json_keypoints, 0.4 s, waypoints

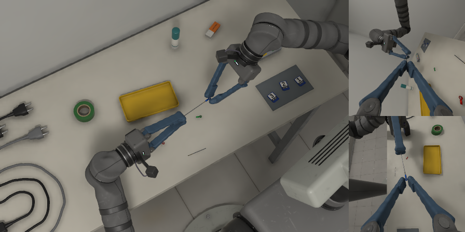R 411 -55 150, 0 59 -81, 100 -6 -4, 6. L 410 60 150, 1 -100 -1, -19 0 -98, 0. Camera 38 414 1388, 29 -26 -92, -59 -80 4
{"right": {"points": [410.5, -125.1, 247.5, 397.4, -54.0, 150.9, 423.7, -55.5, 149.8]}, "left": {"points": [408.9, 179.9, 150.5, 407.8, 60.0, 139.9, 411.8, 59.9, 159.6]}}

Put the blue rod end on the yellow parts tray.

{"right": {"points": [410.2, -125.2, 247.6, 400.4, -54.5, 150.6, 420.3, -55.6, 149.9]}, "left": {"points": [408.8, 180.4, 150.0, 406.3, 60.5, 131.5, 413.1, 60.3, 167.0]}}
